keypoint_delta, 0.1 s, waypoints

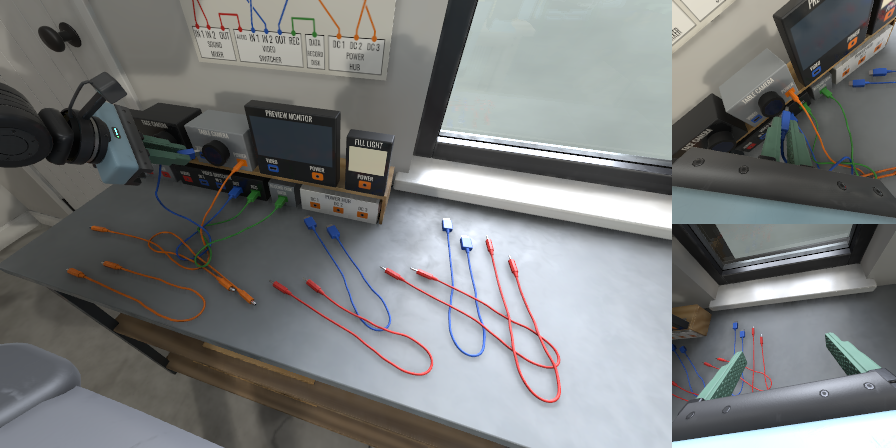R 432 170 155, 10 71 70, 99 1 -15, 110. L -280 259 425, 42 60 68, 44 52 -73, 10. Base. Head 17 46. Camera 433, 0 72 70, 100 0 0

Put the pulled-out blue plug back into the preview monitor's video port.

R500500501 L550515474464465548473467527 B500500500 E499500
